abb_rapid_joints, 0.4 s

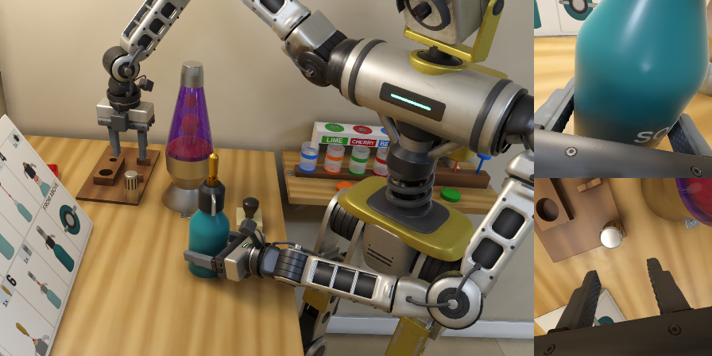R joints -24 129 -30 98 -44 42 130, 302 -534 152, -6 0 -100, -54 84 3, 50. L joints 29 -1 -82 74 -109 6 -43, 315 -272 52, 18 -96 -23, -98 -18 0, 81. Torso joints 467. Base. Camera 901 313 728, -68 -52 -52, -65 75 11
T_ROB_R: MoveAbsJ [-23.9,128.7,-29.9,98.3,-43.6,41.9,129.9], vmax, fine, tool0;
T_ROB_R: g_MoveTo 49.9;
T_ROB_L: MoveAbsJ [29.4,-0.9,-81.8,74.2,-108.6,5.8,-42.9], vmax, fine, tool0;
T_ROB_L: g_MoveTo 81.4;
Set_torso [466.8];
Set_base [0.0,0.0,0.0];

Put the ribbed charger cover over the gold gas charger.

T_ROB_R: MoveAbsJ [-31.2,128.6,-30.6,95.3,-40.0,37.1,142.5], vmax, fine, tool0;
T_ROB_L: MoveAbsJ [29.3,-1.0,-81.6,74.1,-108.8,6.0,-42.9], vmax, fine, tool0;
T_ROB_L: g_MoveTo 70.0;
